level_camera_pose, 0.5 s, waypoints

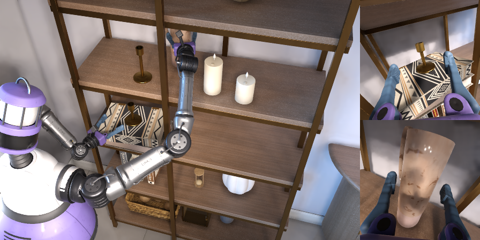R -11 904 1420, -11 1 99, 99 0 11, 100. L -338 1260 1253, 62 -7 78, 78 0 -62, 100. Camera 2354, -1 71 71, 100 2 0
R497726605489501599599500511100 L415815563562493578578500438100

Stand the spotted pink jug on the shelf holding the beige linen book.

R496727613490501600600500510100
